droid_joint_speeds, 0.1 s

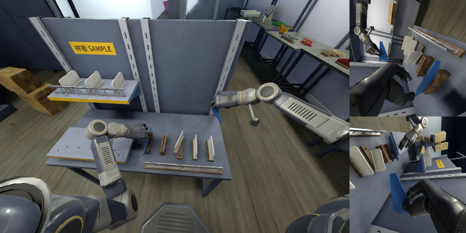R joints 55 88 -92 84 121 -43 -92, 595 -172 251, 60 9 -80, -7 100 7, 0, tips 15 39 124, 24 53 125, 6 53 125, -10 43 56, -22 42 51. L joints -3 15 31 104 47 -103 -114, 470 202 135, 59 -8 -80, 4 100 -7, 30, tips 15 -24 125, 24 -69 125, 6 -69 125, -10 -40 66, -21 -39 60. Torso joints 542. Base. Camera 113 6 682, 67 6 -74, 8 -100 0

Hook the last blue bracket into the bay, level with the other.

[-0.18, -0.10, 0.32, -0.80, 0.15, -0.58, -0.48, 1.00, 0.000, 0.000, 0.000, 0.000, 0.000, 0.000, 0.000, 0.000, 0.000, 0.000, 0.000, 0.000, 0.000, 0.000, 0.000, -0.08, -0.13, -0.03, -0.05, 0.02, 0.20, -0.04, 0.69, 0.000, 0.000, 0.000, 0.000, 0.000, 0.000, 0.000, 0.000, 0.000, 0.000, 0.000, 0.000, 0.000, 0.000, 0.000, 0.012, 0.000, 0.000, 0.00]
